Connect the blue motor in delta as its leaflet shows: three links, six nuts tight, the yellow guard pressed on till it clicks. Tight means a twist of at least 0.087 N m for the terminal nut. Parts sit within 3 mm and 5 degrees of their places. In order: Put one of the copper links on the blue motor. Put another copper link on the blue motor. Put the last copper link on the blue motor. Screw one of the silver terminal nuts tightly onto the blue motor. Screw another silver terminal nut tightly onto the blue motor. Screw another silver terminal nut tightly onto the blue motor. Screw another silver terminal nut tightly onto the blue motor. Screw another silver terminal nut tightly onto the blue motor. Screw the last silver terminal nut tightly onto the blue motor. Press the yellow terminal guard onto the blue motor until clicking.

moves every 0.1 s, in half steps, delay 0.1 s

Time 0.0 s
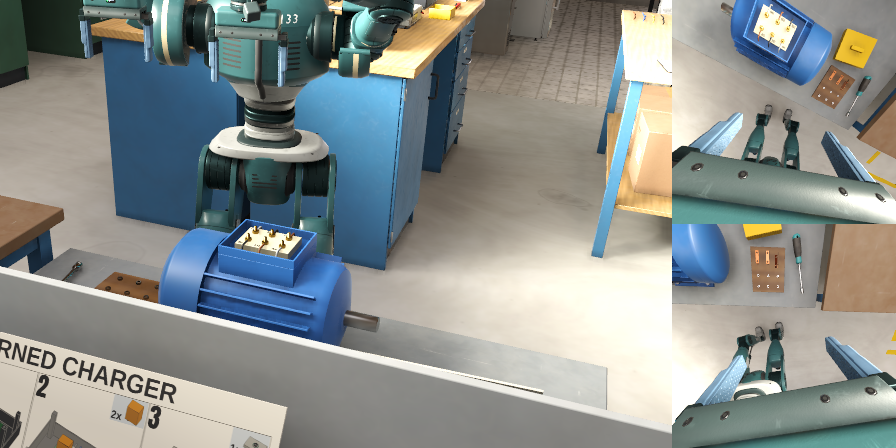C526 R399603629500600501400500505110e349552685 L468600589500600499400500506110e533564622

hold
R498500500
R494500499500502500500
R486500499498504500500
R476500498496506502500e494504518
R466500499496508502500e494504523
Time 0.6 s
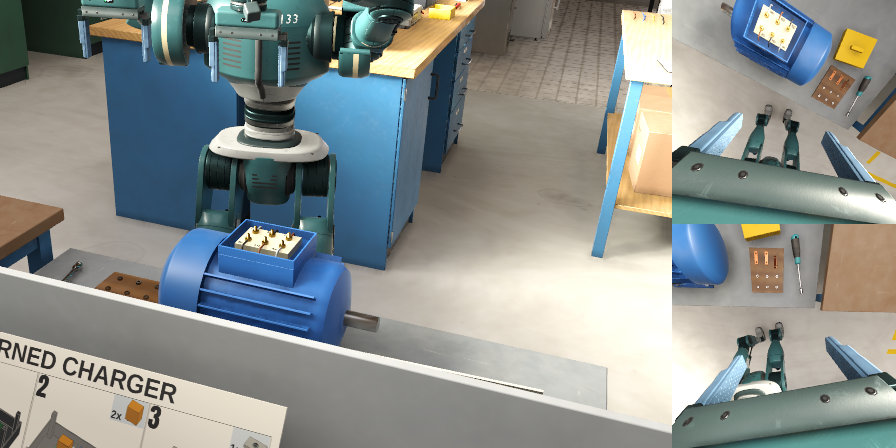C526 R397603629500600500400500507110e348553686 L468600589500600500400500506110e533564622

R458500498496510502500e489508529
R450500499496512500500e487514533
R444502500494512499500e484518537
R438506502494514499500e484522539
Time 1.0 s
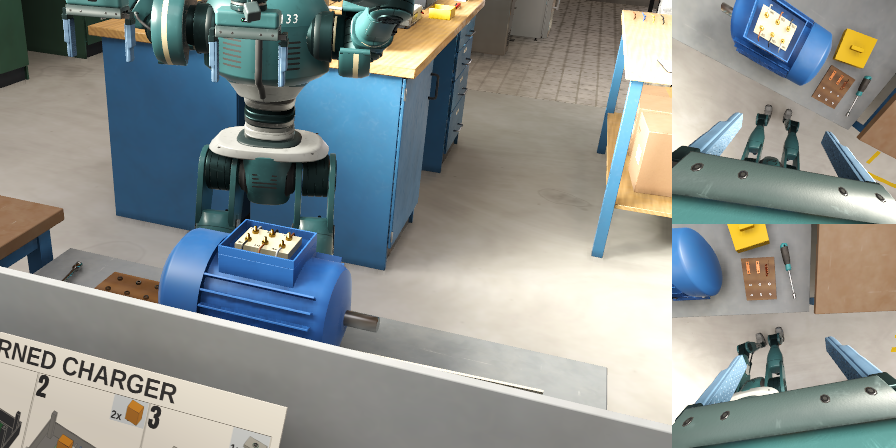C526 R388603629500600497401500514110e346555692 L468600589500600500400500506110e533564622

R435512505496514500500e482528538
R433516507496514500500e482532538
R433522509496514498500e482536538
R437528512496512498500e480544536
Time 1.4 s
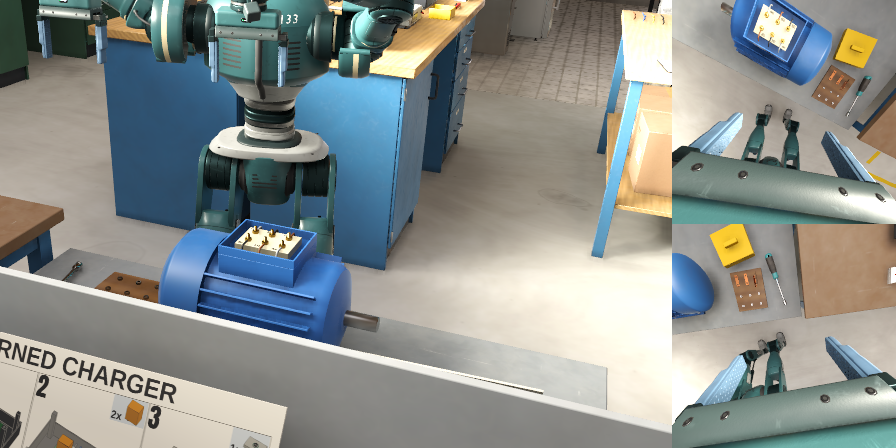C526 R374605629500600493403502524110e342561700 L468600589500600500400500506110e533564622

R441534510496510496500e481548530
R445540508498508496500e481552524
R451546507500506496500
R461550504502502496500e485552511
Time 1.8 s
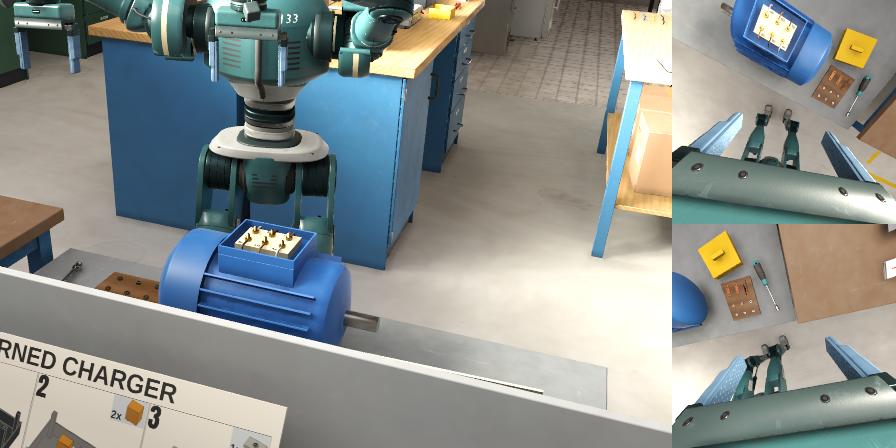C526 R360613632504599490405507532110e336575708 L468600589500600500400500506110e533564622

R470554501502500496500e486554503
R478556498502498496500e486556497
R487554493502494496500e489550489
R493552489504490498500e490548481
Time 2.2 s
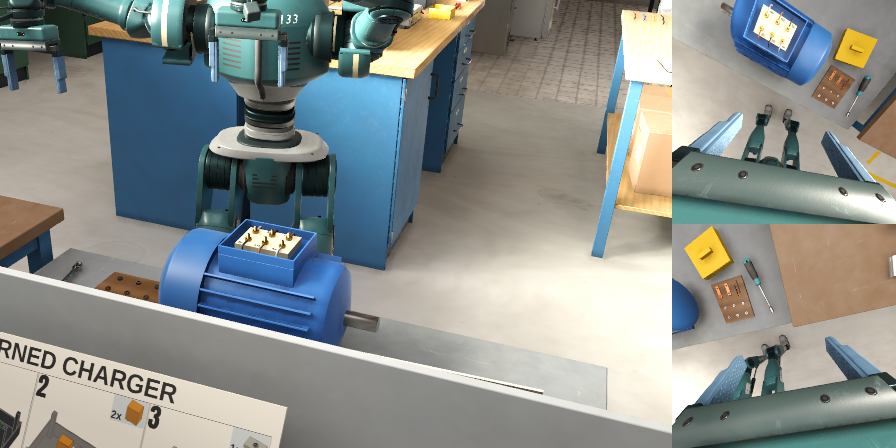C526 R355624632507599491406510532110e334584708 L468600589500600500400500506110e533564622

R499550486504490500500e490548475
R506544482504488502500e493538473
R508540481504488502500e495530469
R508536481504486504500
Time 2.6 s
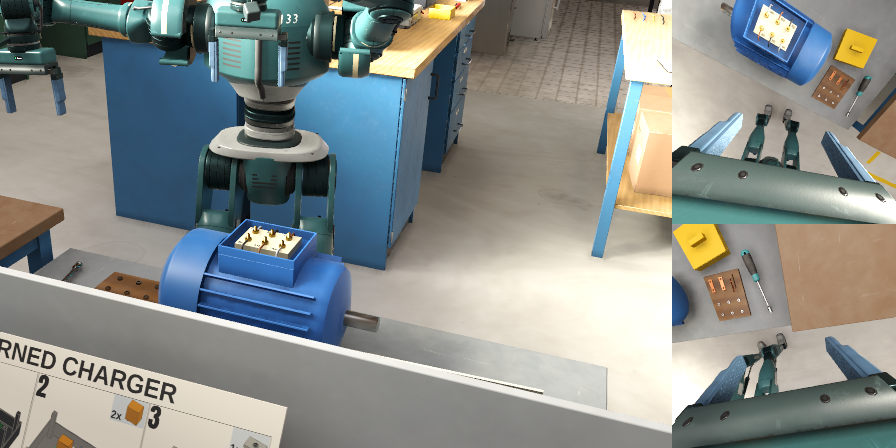C526 R355635628508600495403509523110e332595702 L468600589500600499400500506110e533564622

R510532483503486506500
R510526483503488506500
R510520483503488506500e501512474
R508516485501490506500e500504478 Le502494500
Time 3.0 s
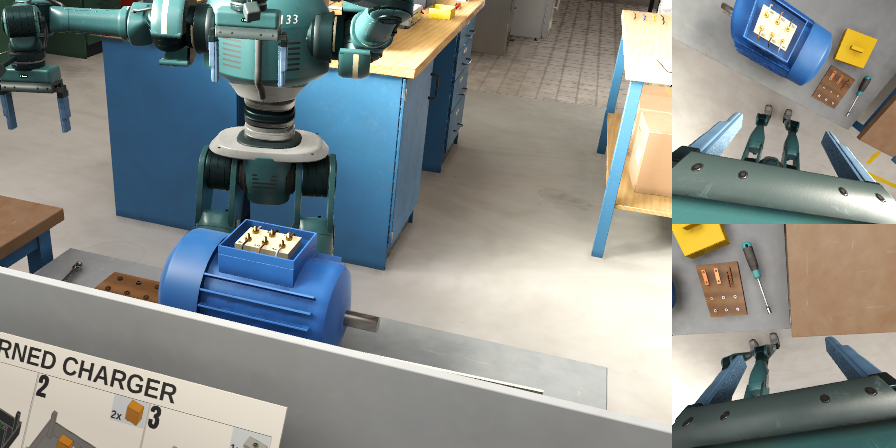C526 R356641625505600498401505515110e332599697 L468600589500600500400500506110e533564622

R505514486502490504500e500500482 Le502498502
R503510490502492504500
R503506492502494504500
R502506496
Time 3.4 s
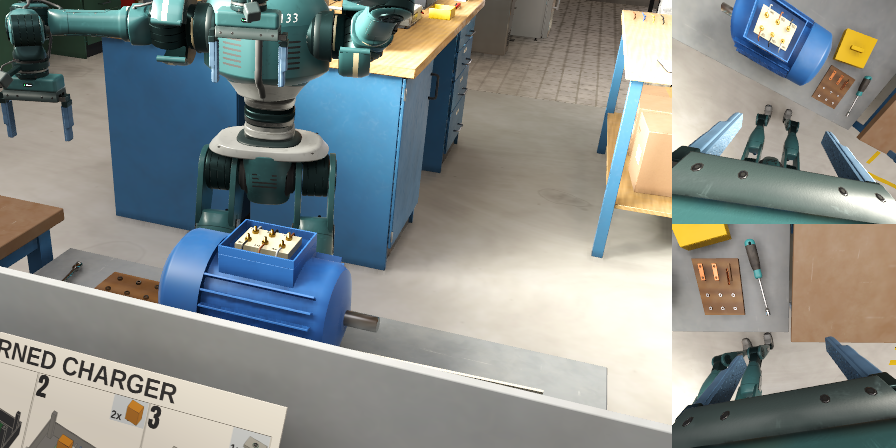C526 R358644622501600500400501508110e332600692 L468600589500600500400500506110e533563623

hold
hold
hold
B501501499
B503504498
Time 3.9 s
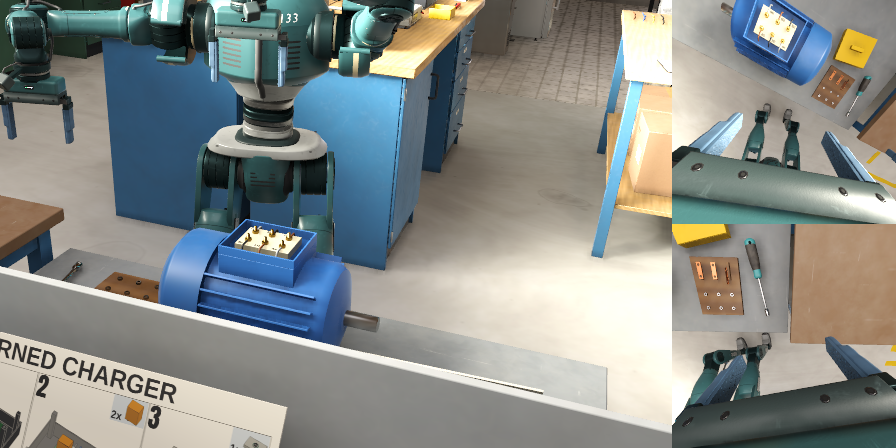C526 R358645621500600500400500506110e332600691 L468600589500600499400500506110e533563622

B507508496
B511513493
R502500498 B515518490
B518521488
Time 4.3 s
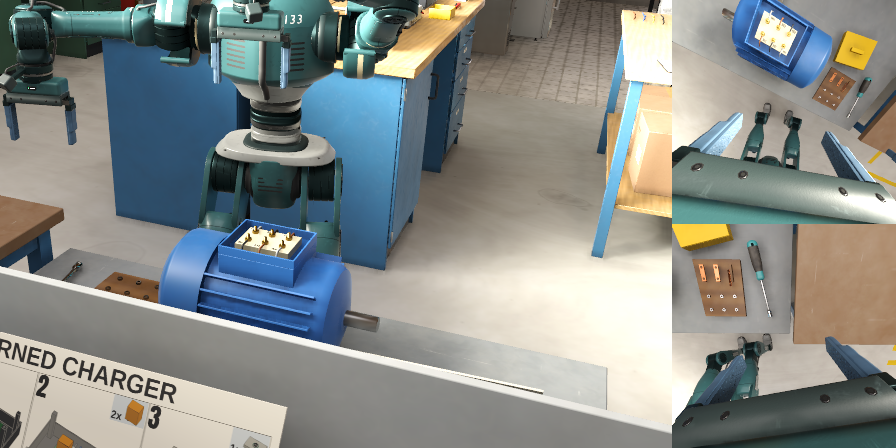C526 R360645619500600500400500508110e335600690 L470600585500600499400500508110e535563619

B521524487
B523528485
B526531483
B528533482
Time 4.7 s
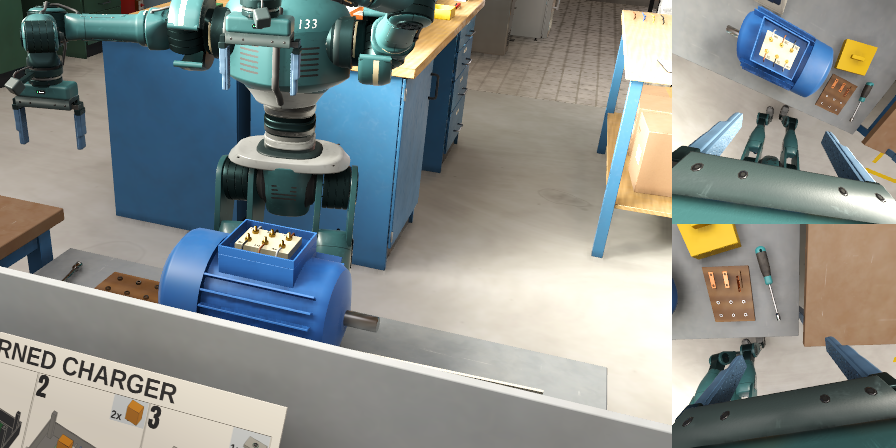C526 R367645614500600500401500512110e344600686 L475600575500600499401500512110e541563607

B530534481
B531536480
B531537479
B531537479
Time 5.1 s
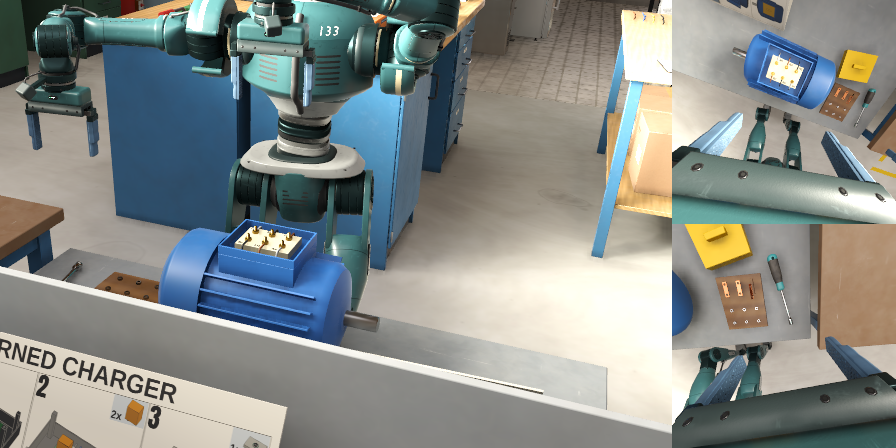C526 R378645605500600500402500519110e361600677 L483600559500600500402500518110e551563584

B531537480
B531536480
B530535481
B528533482
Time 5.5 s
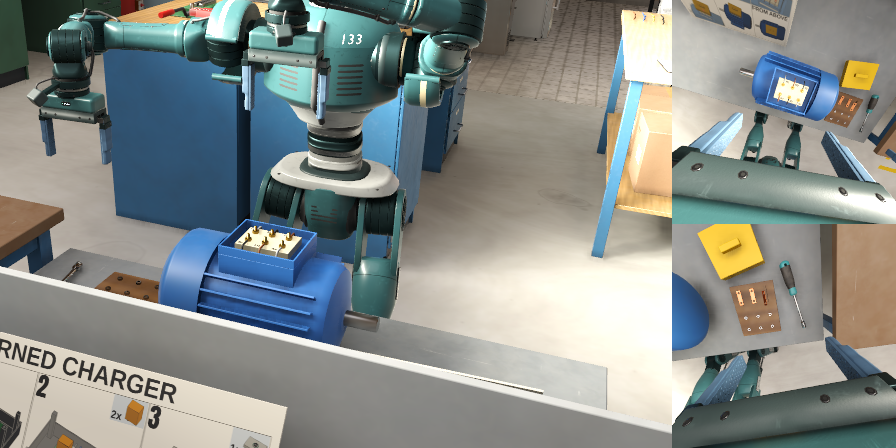C526 R385645597500600500403500524110e371600671 L488600545500600500403500524110e557563569

B526530483
B524527484
B521525486
B518522488
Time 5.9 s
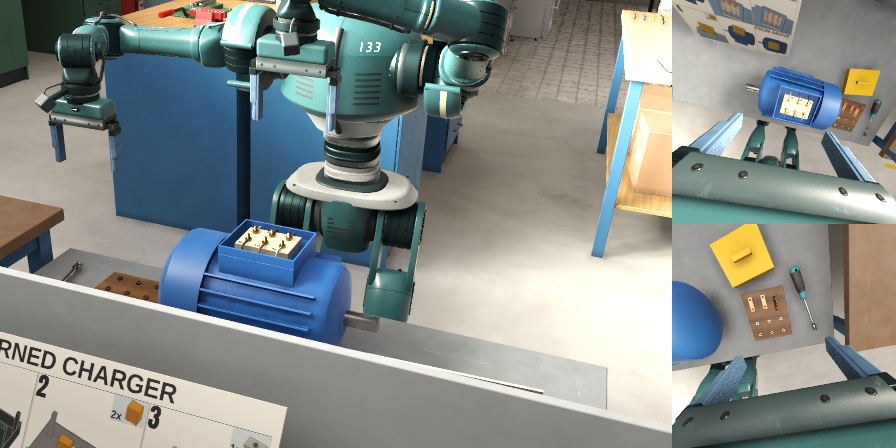C526 R392645589500600500404500529110e382600664 L492600532500600500404500529110e562563552

B514518491
B511513493
B508508495
B504504497
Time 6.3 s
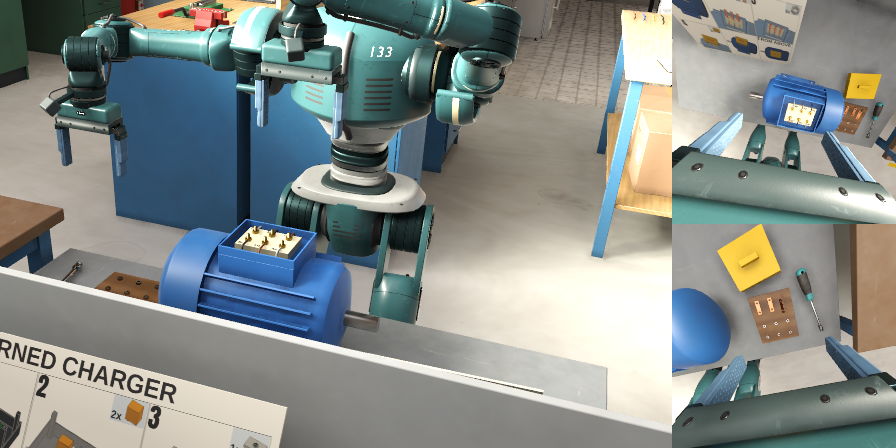C526 R396645585500600500405500531110e388600659 L494600525500600500405500531110e565563542

hold
hold
hold
hold
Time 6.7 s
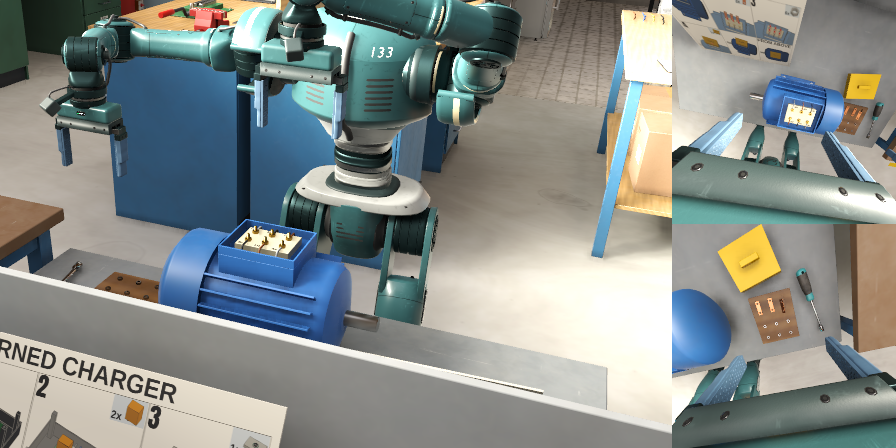C526 R396645585500600500405500532110e389600659 L494600525500600499405500531110e565563541

R500502498500500500495 L502502498
R500512498 L512506501
R503524494500500500484 L526512501
R505544488 L548524499
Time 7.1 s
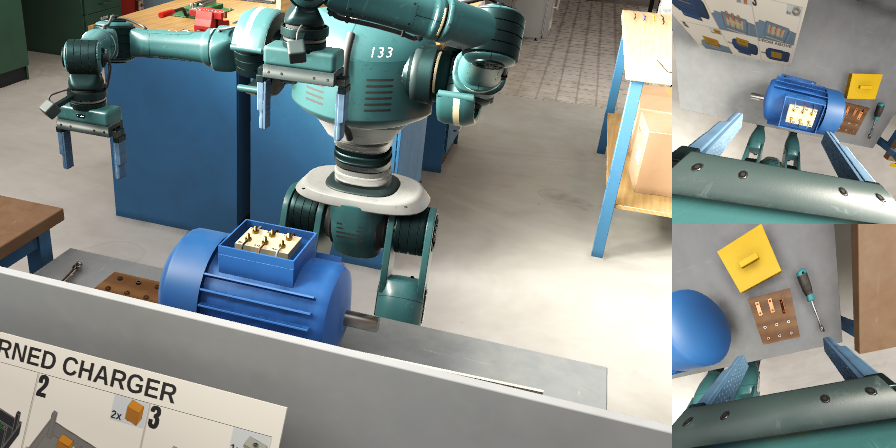C526 R396648584500600500405500532097e389600658 L497601525500600499405500531110e568564540

R506562482500500500484 L571536497
R508572481 L587544497
R506572481500500500482 L595548500
R506574481 L597550500502500500500
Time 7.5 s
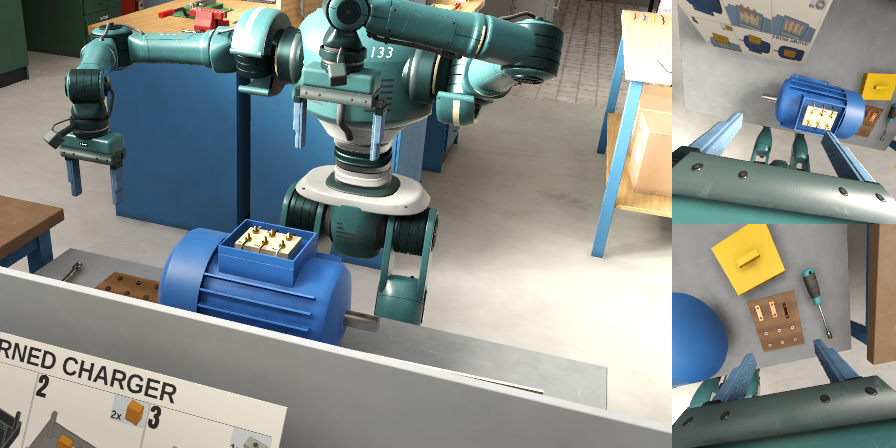C526 R397660580501600500405500532076e389603656 L512609525500600499405500531110e581568539

R506574481500498502483 L597548500e595528514
R508574481 L597548498
R508572481498500500483 L595548498
R506574481 L597550500
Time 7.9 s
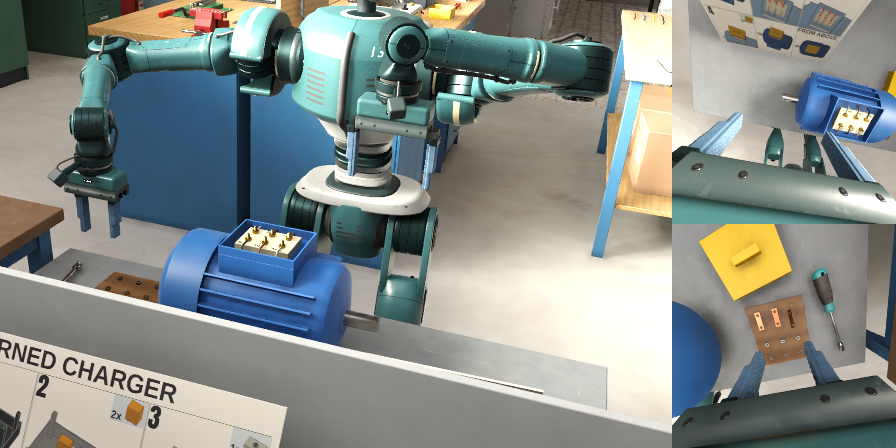C526 R399676576500600501405500531051e388608650 L533620525499600500405500531110e603575541

R506574481500500500483 L597548500
R506576481 L597548498
R506576481500498500494 L593548497
R505574486 L587546499
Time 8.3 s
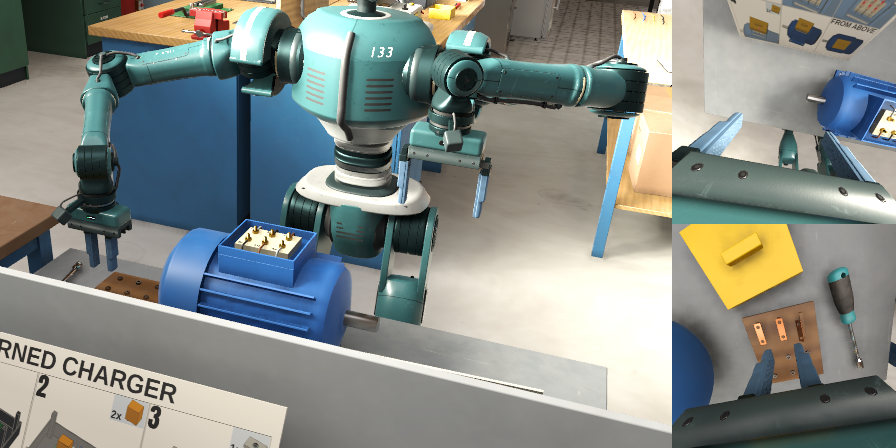C526 R400693572501600501405500531027e390615644 L554631525500600500405500531110e622584550

R503570494 L577540498
R500554498 L557528498
R500534500498500502500 L536518500
R500516500 L516508500500500500500
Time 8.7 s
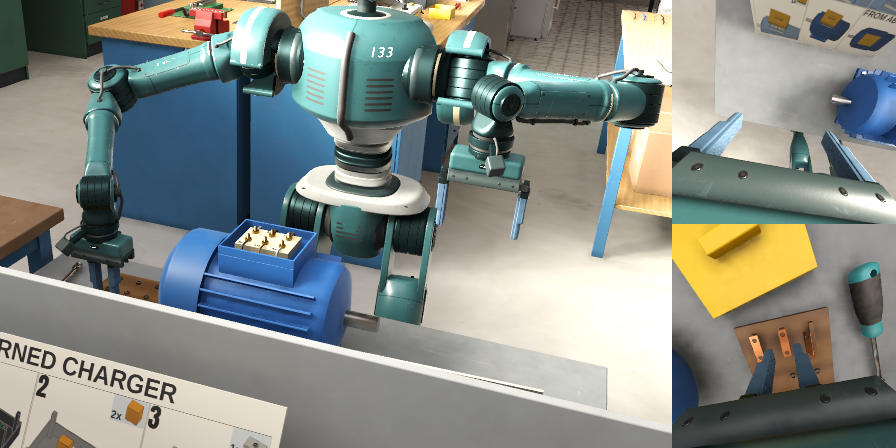C526 R401706571501600501405500530027e391621639 L569638524500600500405500531110e633591560

R500504500
hold
hold
R498508498
R498516498500502500500
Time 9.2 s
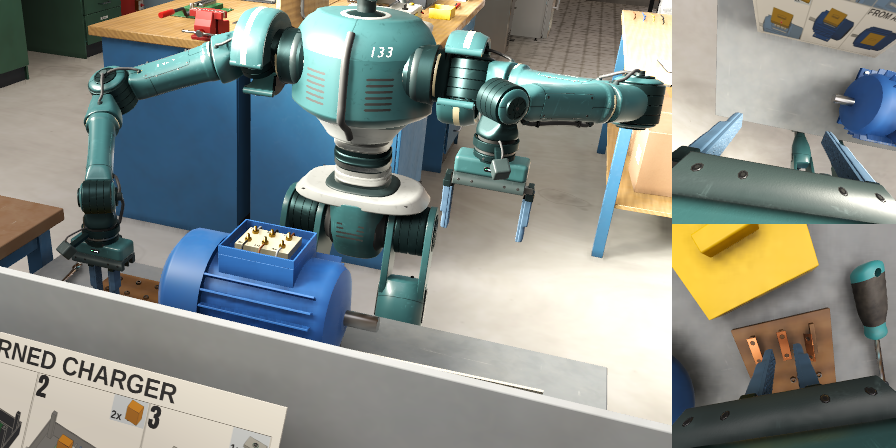C526 R401708571500600500405500530027e392622639 L570639524500600500405500531110e635591561

R498522498 L500500500
R496524500
R498522500
R500518500
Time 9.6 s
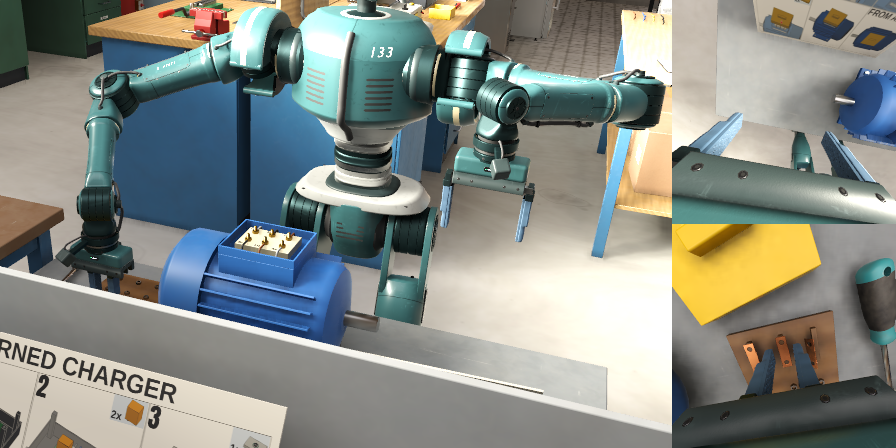C526 R400712570500600500405500531027e393624637 L570639524500600500405500531110e635591561

hold
R500502500
R500500500500500500496
hold
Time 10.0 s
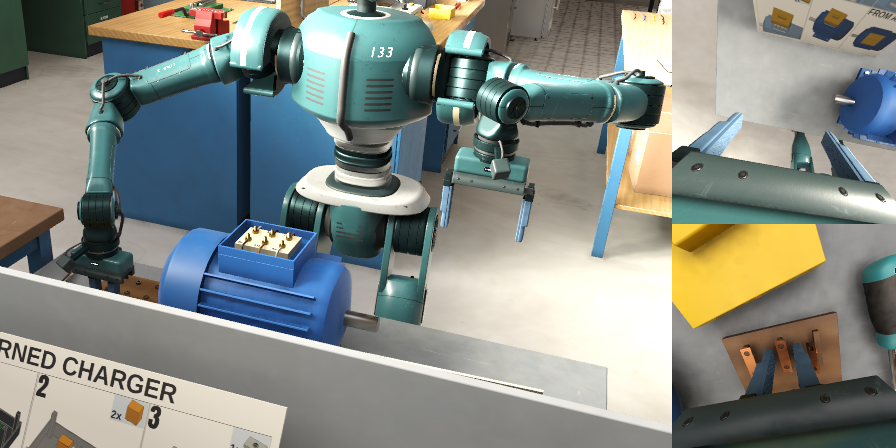C526 R400714570500600500405500531027e393625637 L570639524500600500405500531110e635591561

R500500500500500500496
hold
R500500500500500500496
hold
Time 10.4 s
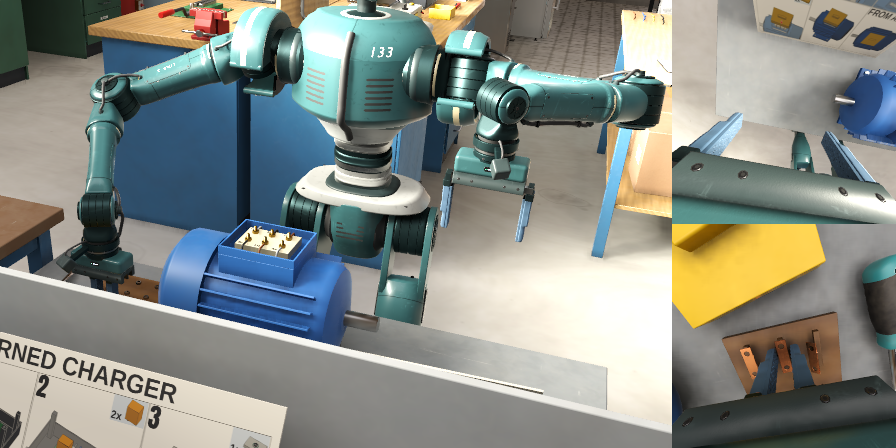C526 R400714570500600500405500531019e393625637 L570639524500600500405500531110e635591561

R500500500500500500496
hold
R500500500500500500496
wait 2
R500488500
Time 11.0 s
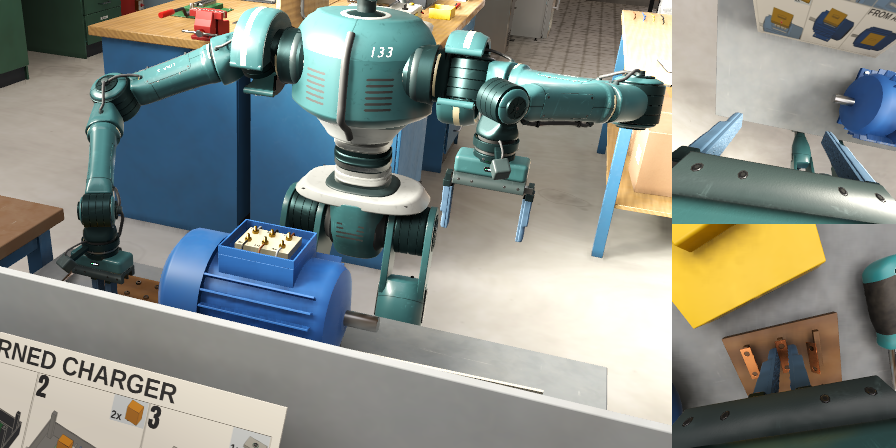C526 R400714570500600500405500531014e393625637 L570639524500600500405500531110e635591561

R500472500
R504446498
R511426495
R519412494e487460509
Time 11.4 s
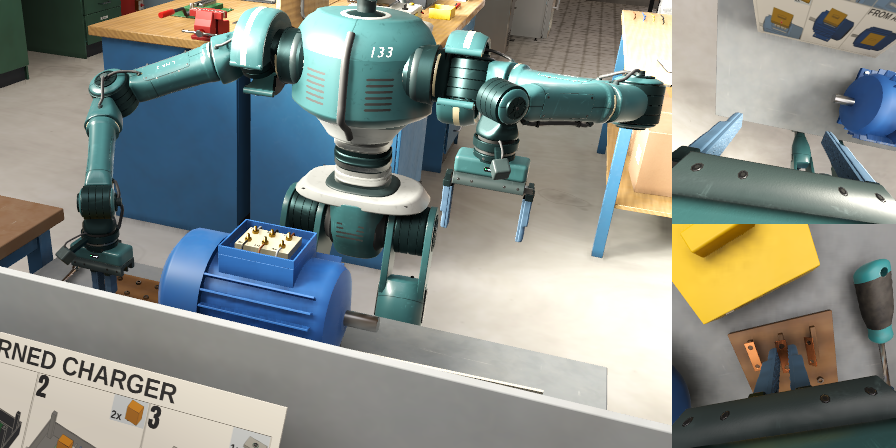C526 R401706570500600500405500531014e391621639 L570639524500600500405500531110e635591561

R527404491500500498500e489462505 Le500492502
R531398489
R531398491
R531398489
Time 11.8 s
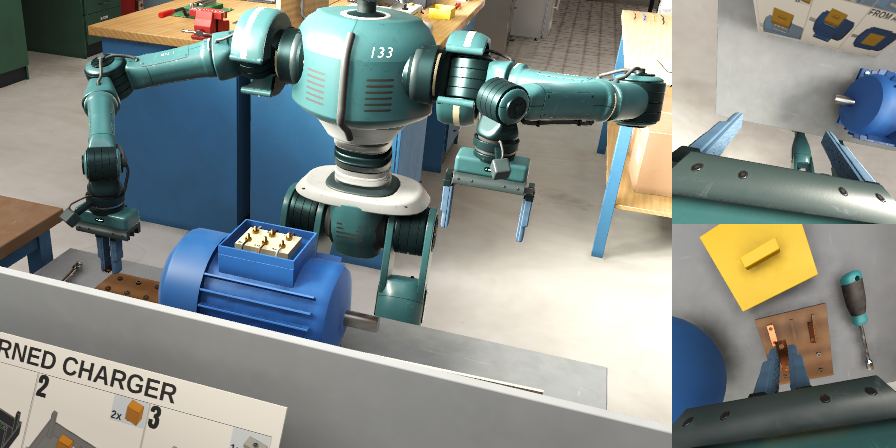C526 R406687568500600499405501531014e390615640 L570639524500600500405500531110e635590562

R533398487
R540400486
R548404485
R560414482
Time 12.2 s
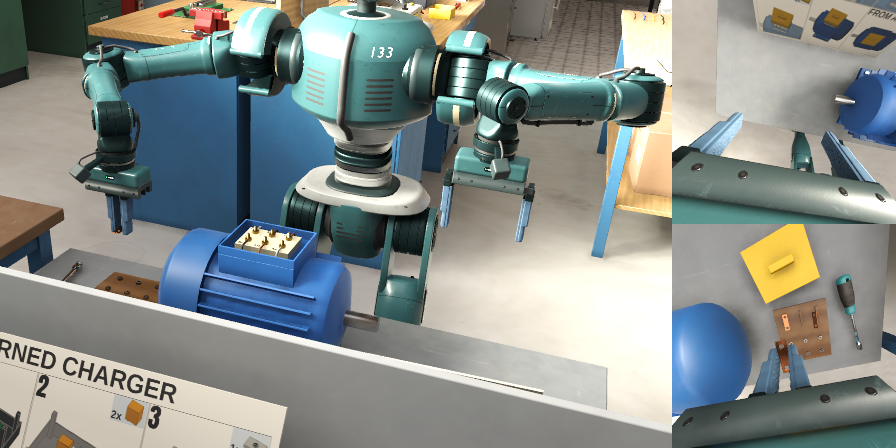C526 R413665566500600499405501531014e389610637 L570639524500600500405500531110e635590561

R571426477
R583442474
R593458471
R600476470e529496416
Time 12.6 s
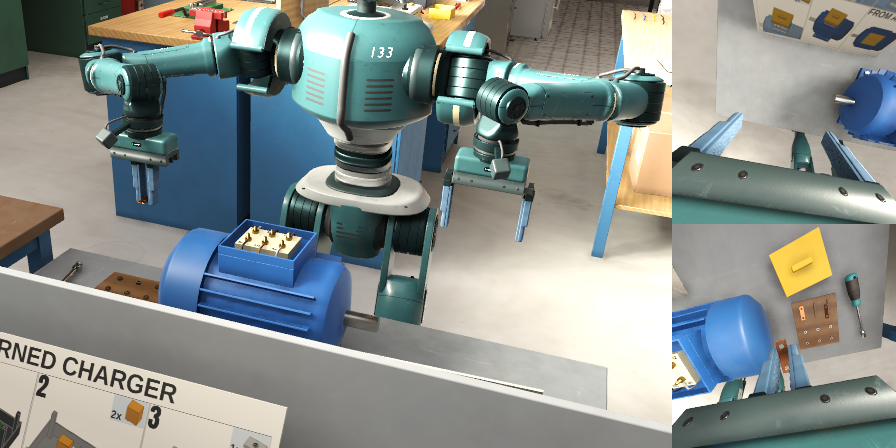C526 R428649561500600500405500531014e391609625 L570639524500600500405500531110e635590561

R604488468e530480419
R604498468e539484417
R604502468e546494418
R606504470e550482423
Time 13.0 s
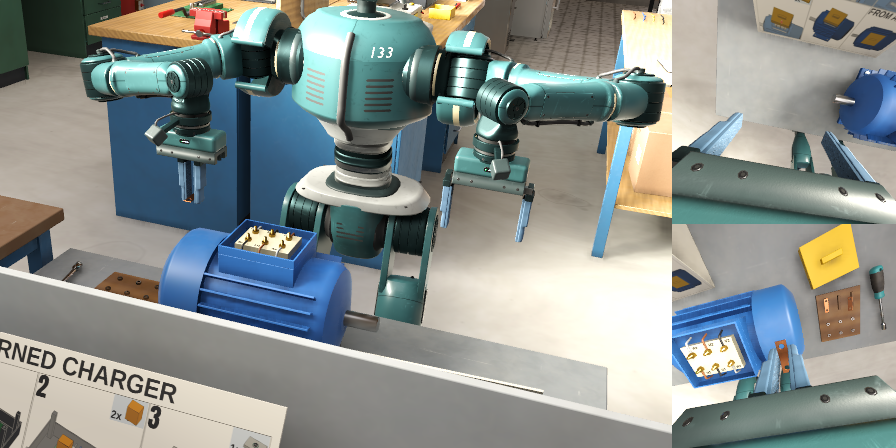C526 R450645555500600500405500531014e398606607 L570639524500600500405500531110e635590561

R606502470e558482423
R606502469e566488424
R602506468e574498429
R589510473
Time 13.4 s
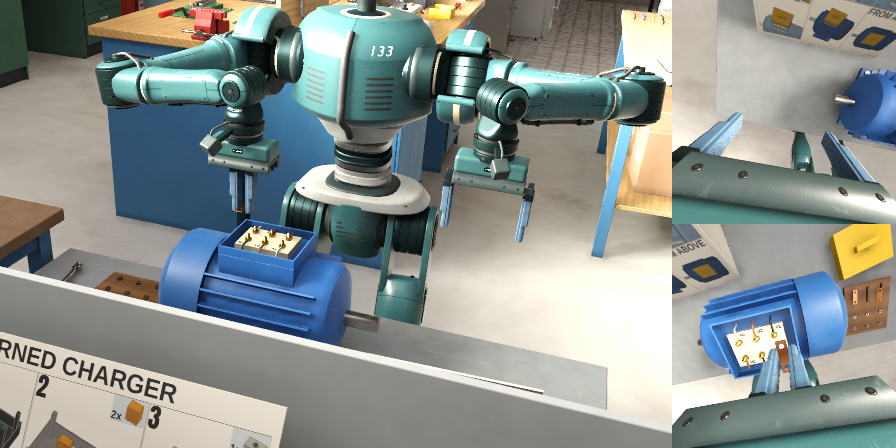C526 R473646549500600500405500531014e411603590 L570639524500600500405500531110e635591562

R572518479
R541528488
R513526495
R500516500
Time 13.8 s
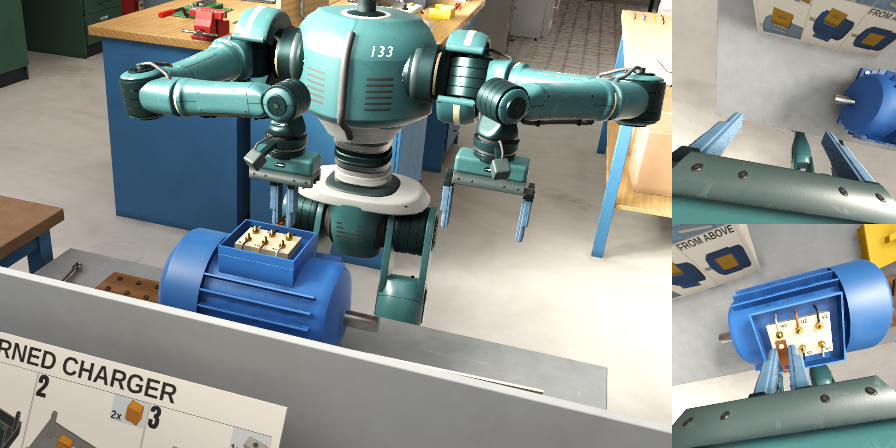C526 R489650544500600500405500531014e423605580 L570639524500600500405500531110e635590562

hold
hold
R500506500
R500512500
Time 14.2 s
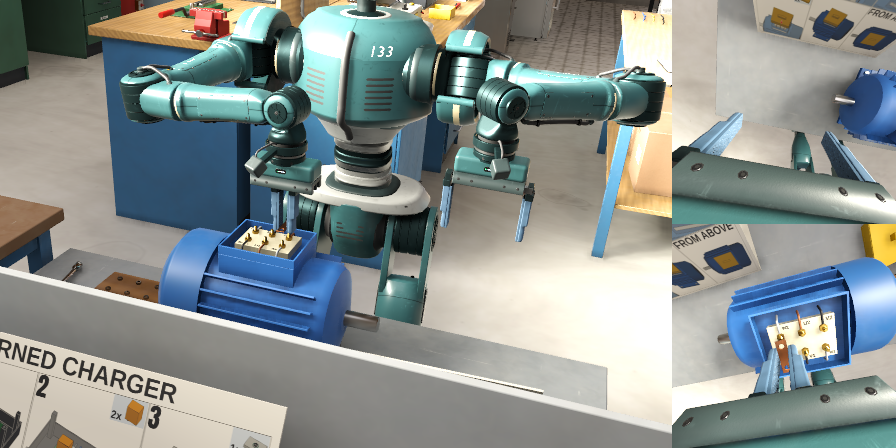C526 R489652544500600500405500531014e423606581 L570639524500600500405500531110e635590562

R502516500
R504514500
R502514500500500502500
R500512500
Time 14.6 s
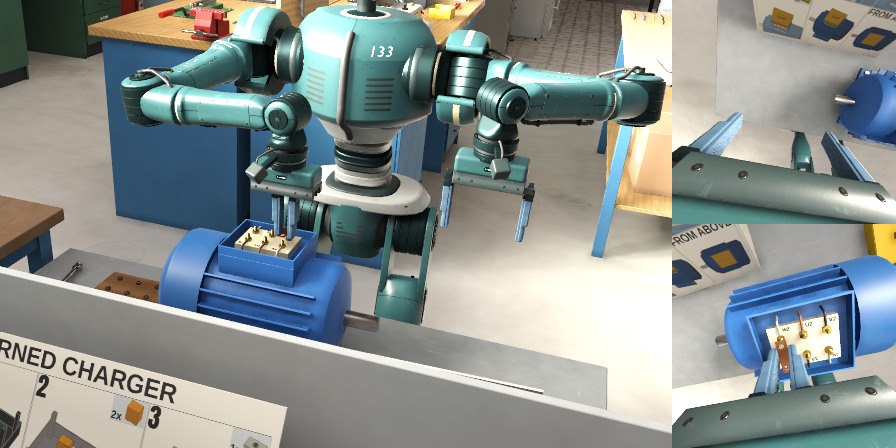C526 R489655544500600500405500531014e424607581 L570639524500600500405500531110e635590562

R500512500
R500512500
R500510502
hold
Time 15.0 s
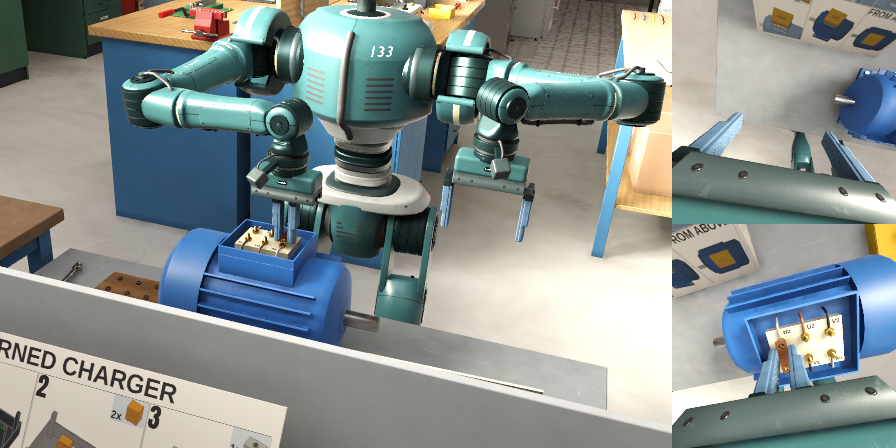C526 R489657544499600500405500531014e424609581 L570639524500600500405500531110e635590562

hold
R502502502
R502504500502500500510
R502504500502500500508
hold
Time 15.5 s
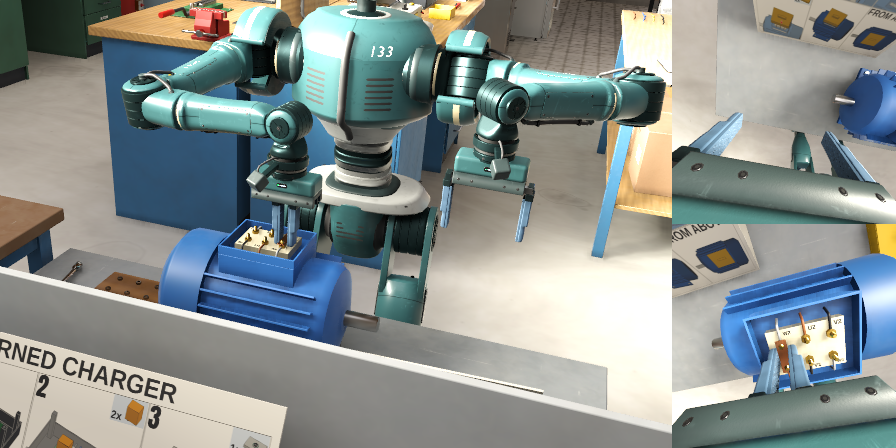C526 R489658544499600500405499531015e424609580 L570639524500600500405500531110e635590562

R500500500
R500498500
R500486502
R494472503500504500500
R467466511500526500500
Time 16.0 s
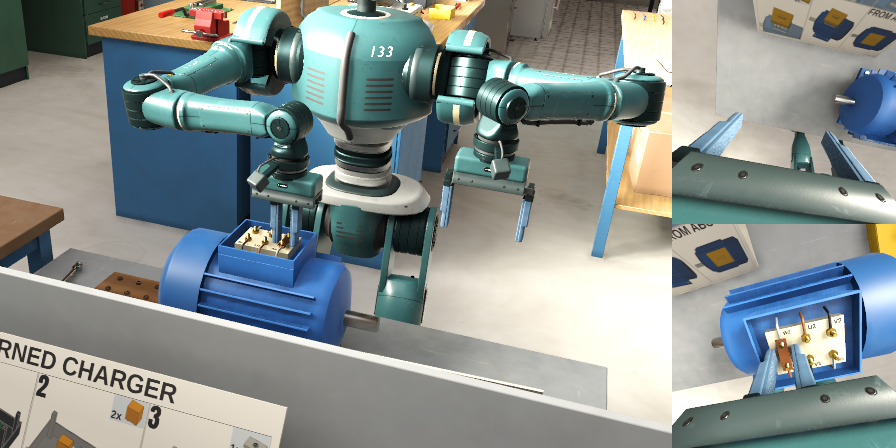C526 R489657544499600500405499531022e424608580 L570639524500600500405500531110e635590562

R438470518500550500500
R413478525500568498500
R400484530498578500503
R394486531500582500500
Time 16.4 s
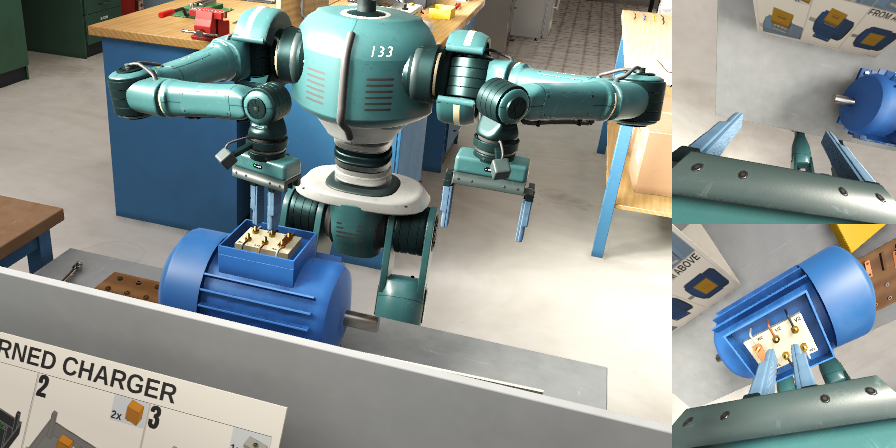C526 R474650548500600500425500566022e410606591 L570639524500600500405500531110e635590562

R396486532502584500500
R394486530500584500500
R396488530500584500500
R396494532500588500500
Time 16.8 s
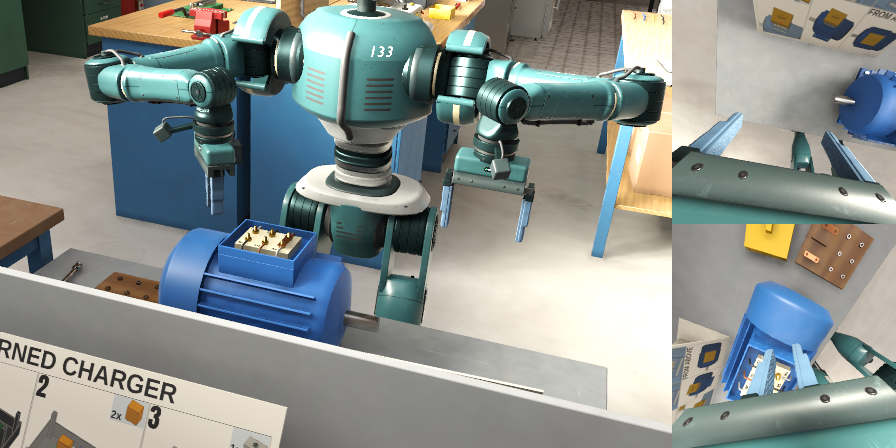C526 R454648554500600500471500596025e400605604 L570639524500600500405500531110e635590562

R396504532502590500500
R401522528500596500500
R407542527500600502500
R421564524502598502500
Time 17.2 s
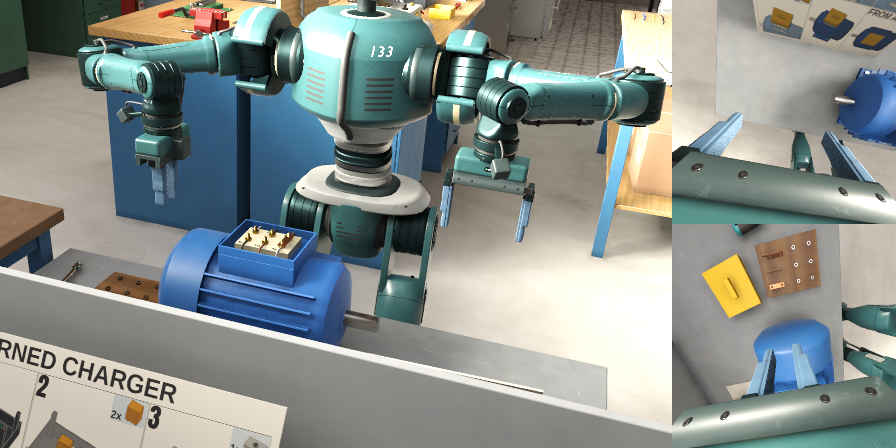C526 R430650561500600500547500588025e390605627 L570639524500600500405500531110e635590562

R436582520500594500500
R452596513500586500500
R467602511500578500500
R477606510500572502500e501520512
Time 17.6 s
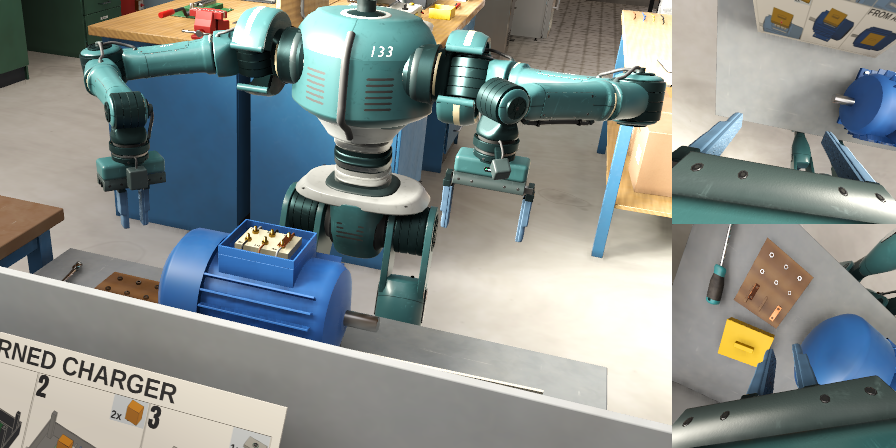C526 R418666565500600501589499545025e389609634 L570639524500600500405500531110e635590562

R479606508498568502500
R481606504498568502500
R483604506500564500500
R487594505500548500500 L500500500
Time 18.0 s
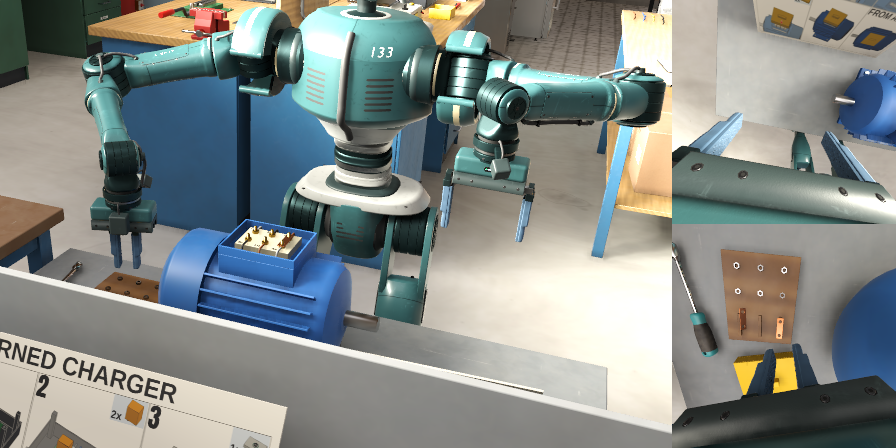C526 R413689566500600500600500494025e390615635 L570639524500600500405500531110e635590562

R492582503498528500500
R496560502498512500500
R498536500
R500516500
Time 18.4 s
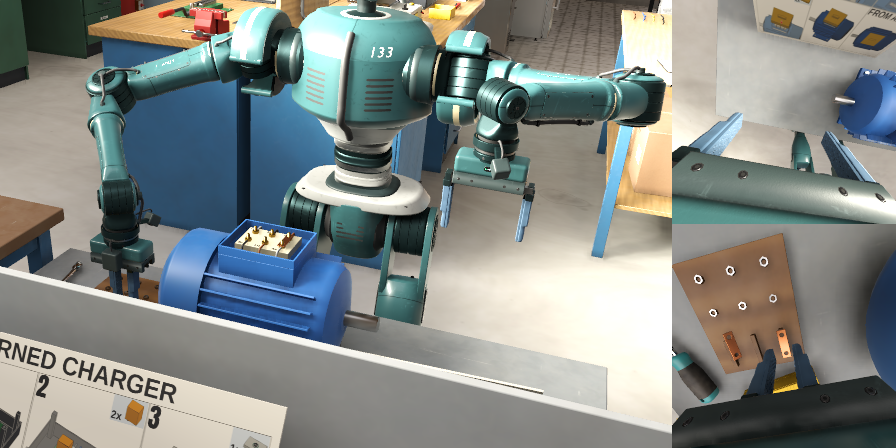C526 R411707567500600500595500469025e392621633 L570639524500600500405500531110e635590562

hold
R500500500
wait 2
R500508500
R500516500
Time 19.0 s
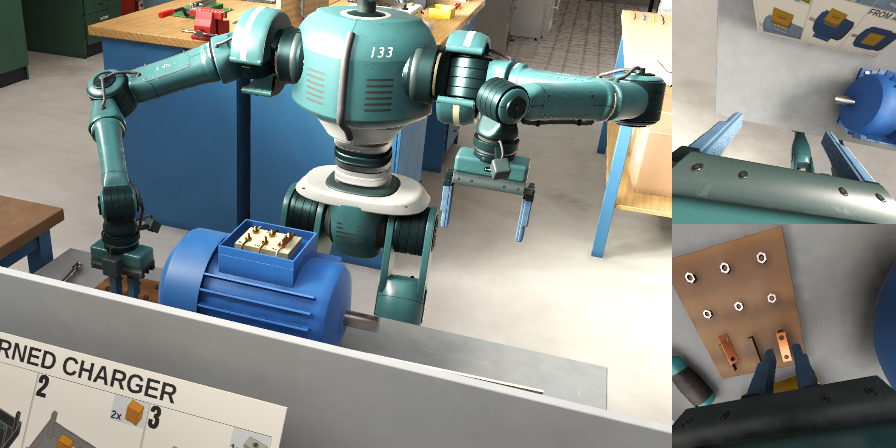C526 R411709567500600500595500469025e393622633 L570639524500600500405500531110e635590562

R502522500
R502520500500502500500
R500512500
hold
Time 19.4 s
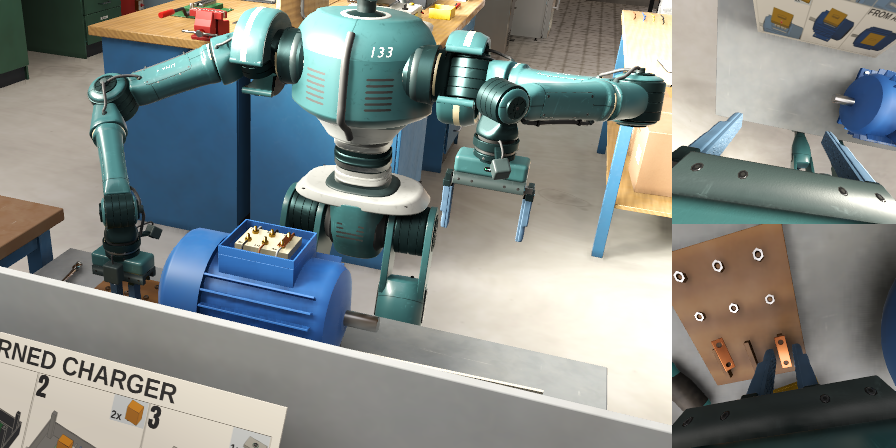C526 R411713567500600500595500469025e393624632 L570639524500600500405500531110e635590562

hold
R500500500500500500496
hold
R500500500500500500496
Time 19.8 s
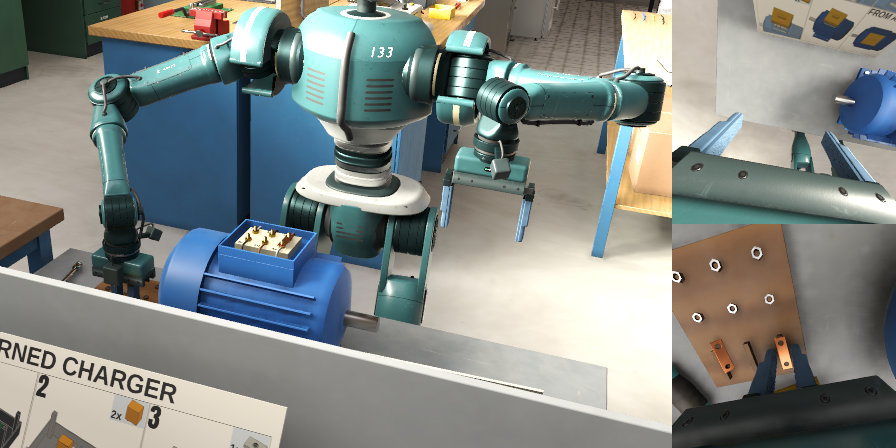C526 R411713567500600500595500469020e393624632 L570639524500600500405500531110e635590562

R500500500500500500496
R500498500500500500496
R500498500500500500496
R500500500500500500496
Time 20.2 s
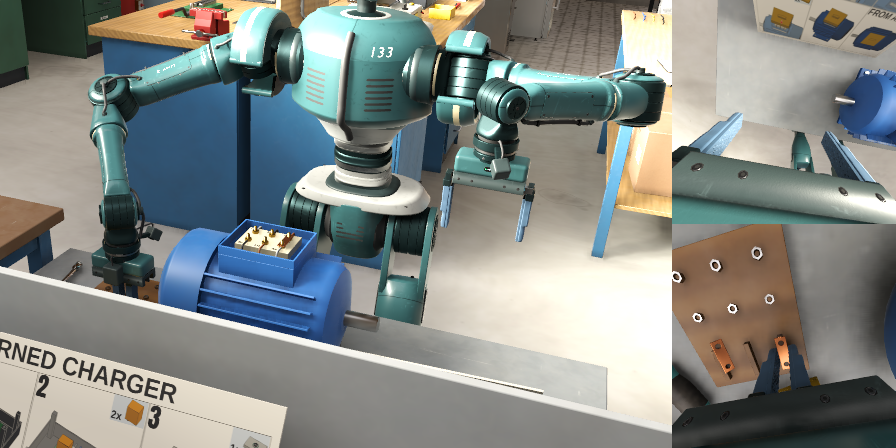C526 R411713567500600500595500469014e393624632 L570639524500600500405500531110e635590562

hold
R500500500500500500496
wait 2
R500488500
R500474500
R500452500
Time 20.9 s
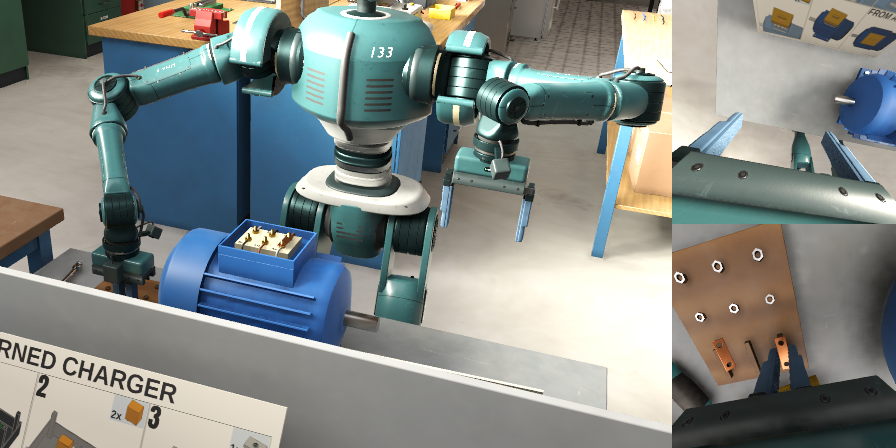C526 R411711567500600500595500469013e393623633 L570639524500600500405500531110e635590562

R500430500
R500414500
R500404500
R500398498
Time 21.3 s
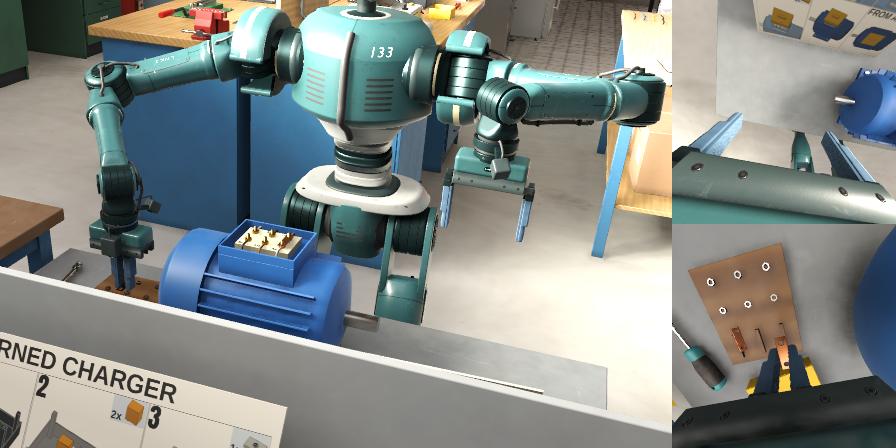C526 R411696567500600500595500469013e391618635 L570639524500600500405500531110e635590562

R502396500
R502396500e493464505
R502396498e494464503
R508398497
